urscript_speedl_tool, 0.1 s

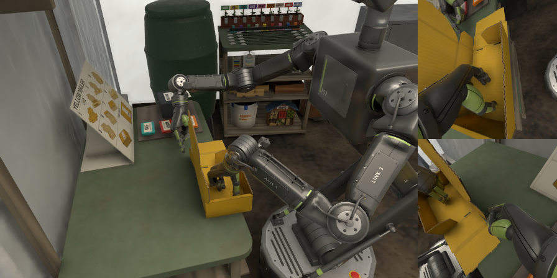R -80 667 909, 62 73 -30, -68 29 -68, 0, tips 26 82 90, 24 112 122, 5 37 69, -9 35 64, -20 35 59. L 36 700 672, 9 98 -16, 62 -18 -76, 50, tips 15 -15 124, 24 -79 125, 7 -79 125, -10 -40 66, -21 -39 60. Base. Camera 1504, -2 59 81, 100 3 0

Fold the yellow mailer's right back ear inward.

speedl(in_tool([0.058, -0.069, 0.103, -0.05, -0.03, -0.03]), a=5) # right
rq_move(255) # right
set_thumb([0.000, 0.000, 0.000]) # right
set_index([0.000, 0.000, 0.000]) # right
set_middle([0.000, 0.000, 0.000]) # right
set_ring([0.000, 0.000, 0.000]) # right
set_little([0.000, 0.000, 0.000]) # right
speedl(in_tool([-0.004, 0.000, 0.002, 0.00, 0.00, 0.00]), a=5) # left
rq_move(102) # left
set_thumb([0.000, 0.000, 0.000]) # left
set_index([0.000, 0.000, 0.000]) # left
set_middle([0.000, 0.000, 0.000]) # left
set_ring([0.000, 0.000, 0.000]) # left
set_little([0.000, 0.000, 0.000]) # left
set_base([0.000, 0.000, 0.00])
